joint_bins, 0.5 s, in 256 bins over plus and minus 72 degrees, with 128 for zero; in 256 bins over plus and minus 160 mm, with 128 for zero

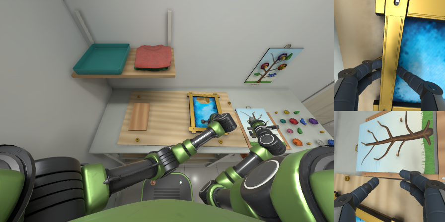R joints 52 -8 129 40 -65 118, 422 -537 899, 42 -39 -82, -91 -12 -40, 39, tips 0 -28 146, 12 28 147, -12 27 147. L joints -61 34 73 -33 -84 -126, 437 -290 839, 0 0 -100, 100 -6 0, 24, tips 0 21 144, 12 -20 146, -12 -20 146. Torso joints 543. Base. Head 0 55. Camera 105 -3 1538, 57 0 -82, 0 -100 0

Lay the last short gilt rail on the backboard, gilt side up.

126 130 126 127 127 130 74 128 129 128 128 126 128 128 127 128 128 128 128 128 128 128 20 128 141 134 128 117 133 128 118 132 128 128 128 128 128 128
